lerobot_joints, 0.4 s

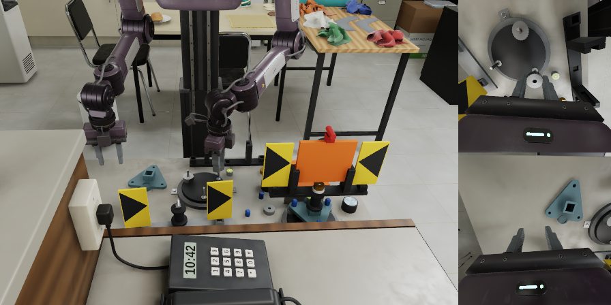R joints -25 -5 9 107 4 -82 -19, 311 -269 112, 0 0 -100, -10 100 0, 44. L joints -5 13 -36 92 -37 -78 142, 309 49 84, 0 0 -100, -92 39 0, 31. Torso joints 931. Base. Camera 1193 -2 764, -81 7 -58, 7 100 3
{"right_j1.pos": -24.7, "right_j2.pos": -4.9, "right_j3.pos": 9.0, "right_j4.pos": 107.1, "right_j5.pos": 3.6, "right_j6.pos": -82.0, "right_j7.pos": -19.3, "right_grip.pos": 40, "left_j1.pos": -4.7, "left_j2.pos": 13.2, "left_j3.pos": -36.5, "left_j4.pos": 92.0, "left_j5.pos": -37.3, "left_j6.pos": -77.8, "left_j7.pos": 141.6, "left_grip.pos": 28, "t1.pos": 930.7, "forward.pos": 0.0, "left.pos": 0.0, "turn_left.pos": 0.0}

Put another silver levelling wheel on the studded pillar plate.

{"right_j1.pos": -24.7, "right_j2.pos": -4.9, "right_j3.pos": 9.1, "right_j4.pos": 107.1, "right_j5.pos": 3.6, "right_j6.pos": -82.0, "right_j7.pos": -19.3, "right_grip.pos": 40, "left_j1.pos": -3.6, "left_j2.pos": 13.9, "left_j3.pos": -38.4, "left_j4.pos": 90.0, "left_j5.pos": -35.5, "left_j6.pos": -75.8, "left_j7.pos": 141.5, "left_grip.pos": 0, "t1.pos": 930.7, "forward.pos": -0.1, "left.pos": 0.0, "turn_left.pos": 0.0}
